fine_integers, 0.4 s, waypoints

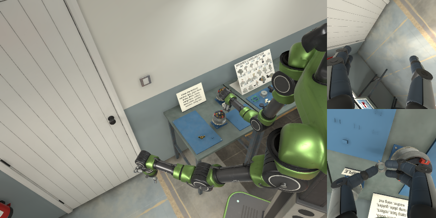R 383 -568 951, -2 -5 -100, 30 95 -5, 14, tips 0 -16 129, 12 15 131, -12 15 131. L 727 220 1018, 48 0 -88, -88 0 -48, 126, tips 0 75 145, 12 -74 147, -12 -74 147. Base. Camera 211 614 2184, 40 -58 -71, -89 -43 -15
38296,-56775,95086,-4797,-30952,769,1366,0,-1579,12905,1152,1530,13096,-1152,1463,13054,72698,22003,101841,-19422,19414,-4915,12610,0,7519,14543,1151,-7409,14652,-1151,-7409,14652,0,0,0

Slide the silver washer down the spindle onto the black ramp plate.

45148,-53069,97685,-4802,-30975,692,0,0,-1224,12725,1151,1162,12885,-1152,1199,12844,72709,22022,101828,-19413,19409,-4927,12610,0,7518,14543,1152,-7410,14652,-1152,-7409,14653,1,-3,4
